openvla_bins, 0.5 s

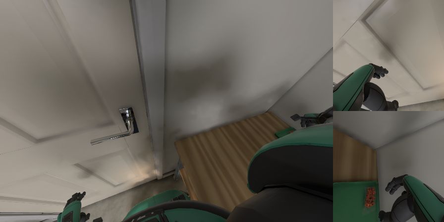R 742 100 583, 39 76 53, 43 -65 62, 49, tips 15 15 124, 24 79 125, 6 79 125, -10 40 66, -21 39 60. L -370 441 507, -14 56 82, 56 73 -40, 77, tips 15 -13 124, 21 -106 124, 4 -106 126, -13 -107 121, -21 -38 54. Base. Head -20 42. Camera 1329, 3 -68 -74

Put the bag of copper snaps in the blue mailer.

126 151 157 128 128 128 130 128 128 128 128 128 128 128 128 128 128 128 128 128 128 128 128 128 128 128 128 128 206 128 128 128 128 128 128 128 128 128 128 128 128 128 128 128 128 128 128 128 128
